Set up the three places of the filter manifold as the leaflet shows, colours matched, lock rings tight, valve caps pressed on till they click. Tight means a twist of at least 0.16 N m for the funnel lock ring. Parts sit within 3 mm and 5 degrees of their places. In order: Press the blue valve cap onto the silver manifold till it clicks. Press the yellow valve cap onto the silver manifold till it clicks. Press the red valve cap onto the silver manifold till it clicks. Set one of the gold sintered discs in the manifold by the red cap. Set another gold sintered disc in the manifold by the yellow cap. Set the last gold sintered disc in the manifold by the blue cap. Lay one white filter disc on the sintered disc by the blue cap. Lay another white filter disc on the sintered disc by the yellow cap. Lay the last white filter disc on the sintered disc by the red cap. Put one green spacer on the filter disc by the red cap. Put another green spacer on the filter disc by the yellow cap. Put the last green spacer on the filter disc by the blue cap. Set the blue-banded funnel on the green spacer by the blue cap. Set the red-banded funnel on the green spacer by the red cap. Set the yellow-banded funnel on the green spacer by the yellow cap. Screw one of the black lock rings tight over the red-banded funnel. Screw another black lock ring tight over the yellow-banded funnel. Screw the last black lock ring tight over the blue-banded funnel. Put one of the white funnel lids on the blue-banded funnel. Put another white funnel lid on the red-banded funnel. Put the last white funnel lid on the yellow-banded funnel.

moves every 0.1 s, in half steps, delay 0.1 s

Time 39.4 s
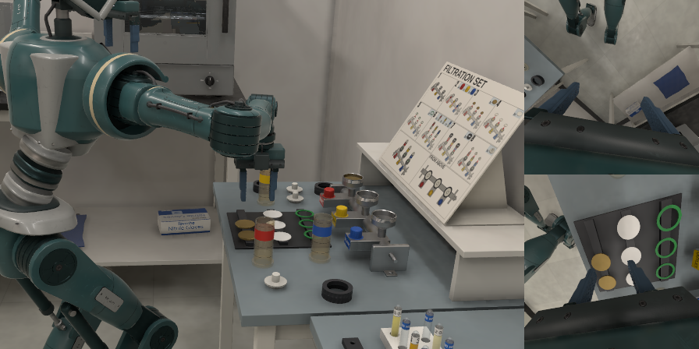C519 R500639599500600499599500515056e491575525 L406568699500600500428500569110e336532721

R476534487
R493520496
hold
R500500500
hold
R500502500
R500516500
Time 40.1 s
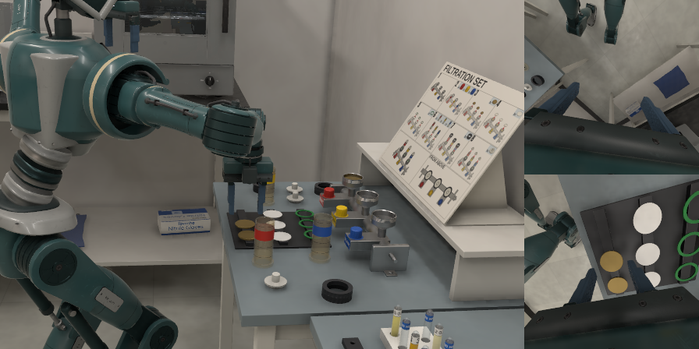C519 R497644597499600499599501515056e489575524 L406568699501600500428500569110e336532721

R500530500
R500532500
R500528500
R500516500
R500508500
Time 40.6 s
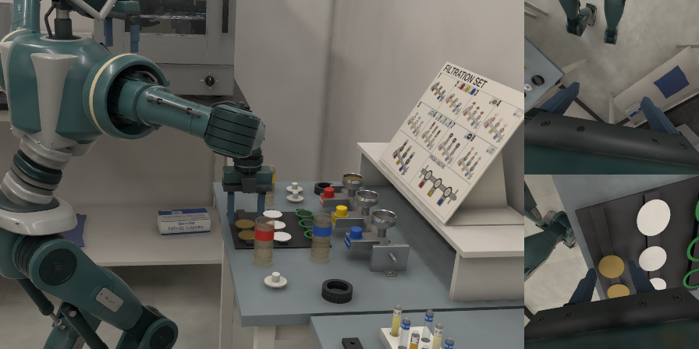C519 R497651597499600499599501515056e491575526 L406568699501600500428500569110e336532721

hold
hold
R500500500502500501489
hold
R500500500500500500500
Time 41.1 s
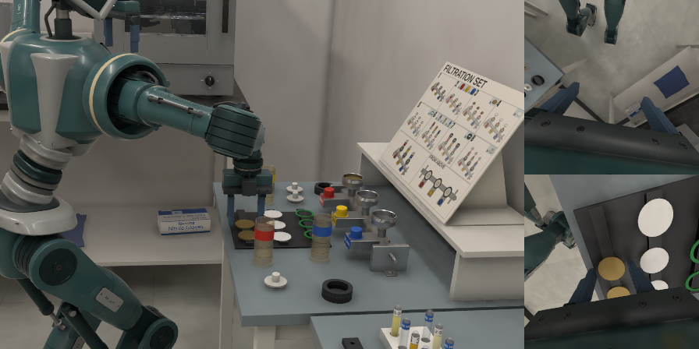C519 R497651597499600500599501515049e491575526 L406568699501600500428500569110e336532721

hold
hold
hold
R504478501
R512454501
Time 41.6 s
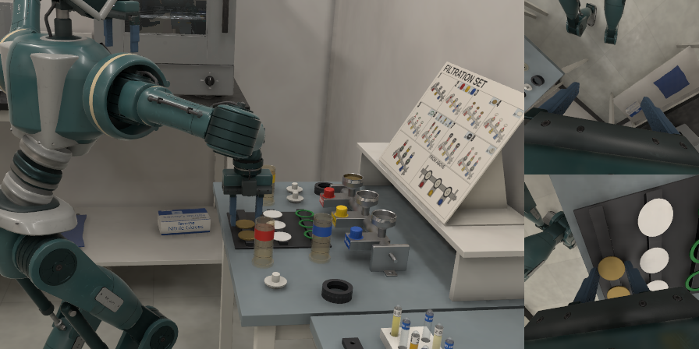C519 R497650597499600500599501515047e491575525 L406569699500600500428500569110e336532721

R537438500
R566432501
R586434503
R596444505
R602452505
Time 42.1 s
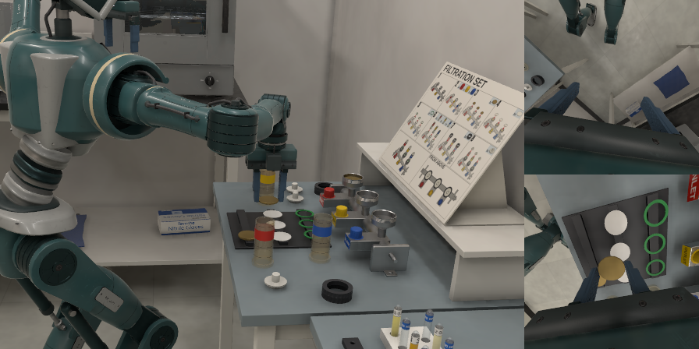C519 R515633598499600500599501515047e492575527 L406568699501600500428500569110e336532721

R605458503
R605464503
R609468505
R611472503e537496554 Le502500501
R611476503
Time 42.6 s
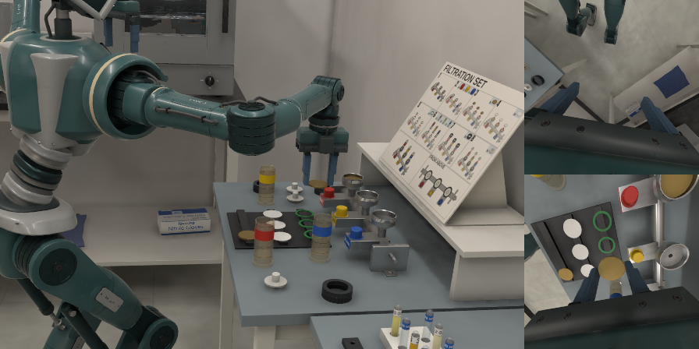C519 R543623599498600501599502515047e501576538 L406568699501600500428500569110e336532721

R609482505
R600494504
R578506502
R549514501
R525512500
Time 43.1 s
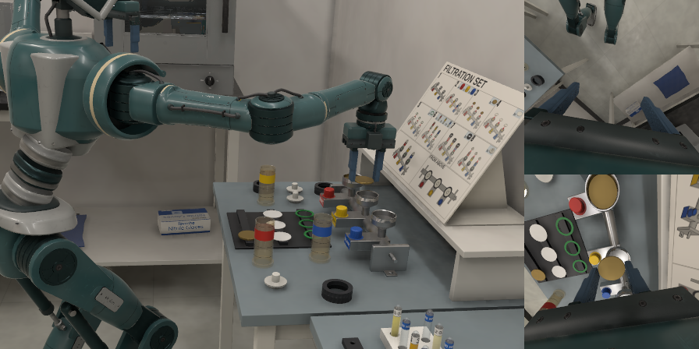C519 R566622601498600501599502515047e509575553 L406569699501600500428500569110e336532721

hold
hold
hold
R501514498
R501528498
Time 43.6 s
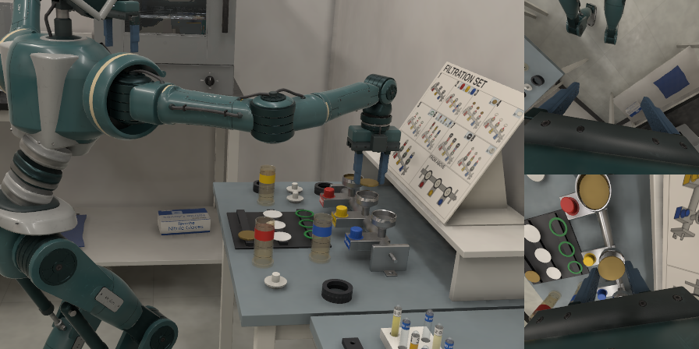C519 R567623601499600501599501515047e509576554 L406568699501600500428500569110e336532721

R500530500
R500524500
R498514499
R500508500500500500506
hold
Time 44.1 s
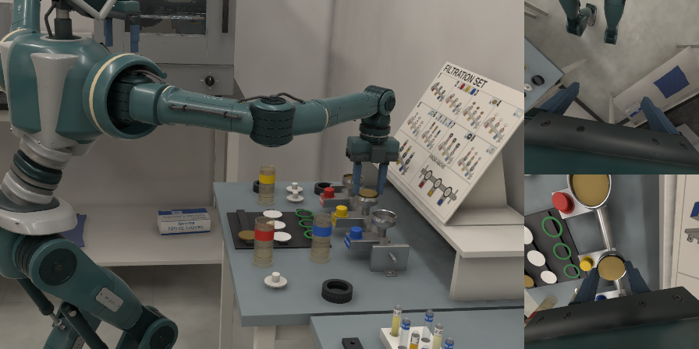C519 R567629601499600501599501515052e509577554 L406568699501600500428500569110e336532721

hold
hold
R490488497
R477478494
R450478486
